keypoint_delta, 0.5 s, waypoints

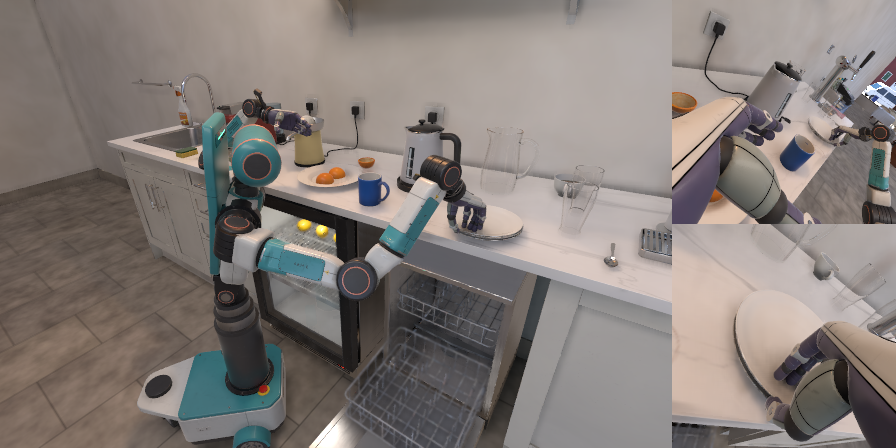R 322 478 857, 4 100 2, 87 -4 50, 21, tips 16 32 120, 21 66 122, 4 70 122, -12 69 120, -28 71 108. L -165 279 1274, 31 33 -89, -94 -3 -34, 93, tips 15 10 122, 21 -103 119, 4 -105 123, -13 -106 119, -28 -102 98. Camera 1232, -2 47 88, 100 5 0

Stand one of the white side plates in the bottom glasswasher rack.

R494504495526499517489499496t504527488i499482495m500492499r500495500l500495500 L501500500500500500500501500
